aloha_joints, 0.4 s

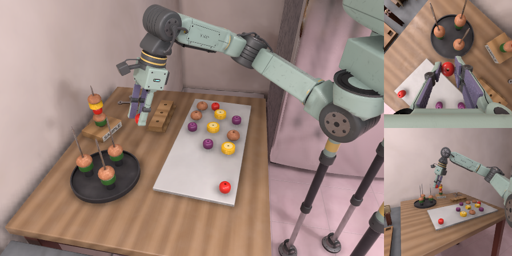R joints 66 99 -64 96 -82 94 14, 768 -118 186, 34 13 -93, 34 -94 -1, 29. Torso joints 614. Base. Camera 730 498 613, -13 -77 -62, -98 18 -2
[1.147, 1.733, -1.111, 1.672, -1.432, 1.638, 0.251, 0.24, 0.614, 0.000, 0.000, 0.000]

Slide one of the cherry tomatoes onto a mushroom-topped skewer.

[0.948, 1.840, -1.178, 1.314, -1.489, 1.638, 0.253, 0.23, 0.614, 0.000, 0.000, 0.000]
